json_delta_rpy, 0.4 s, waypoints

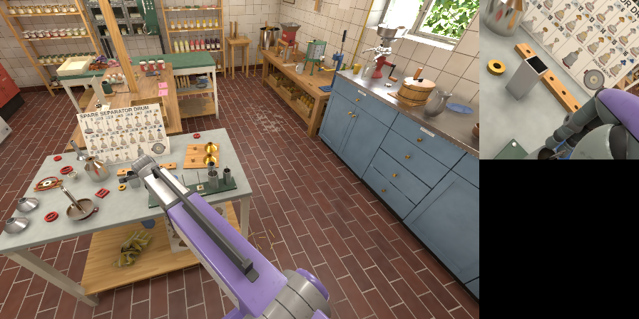R 770 88 121, 0 0 -100, 99 -16 0, 14, tips 15 32 122, 24 61 123, 6 62 123, -9 31 78, -18 32 70. Base. Camera 25 124 833, 61 -43 -67, -57 -82 0

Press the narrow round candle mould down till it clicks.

{"arm": {"position": {"x": -0.2, "y": -0.1, "z": -12.7}, "grip": 0.07, "thumb": {"thumb_x": 0.0, "thumb_y": 3.4, "thumb_z": -1.4}, "index": {"index_x": 0.1, "index_y": -0.7, "index_z": 0.1}, "middle": {"middle_x": 0.0, "middle_y": -1.5, "middle_z": -0.7}, "ring": {"ring_x": 0.4, "ring_y": 0.2, "ring_z": -1.7}, "little": {"little_x": 0.8, "little_y": 0.4, "little_z": -0.1}}}
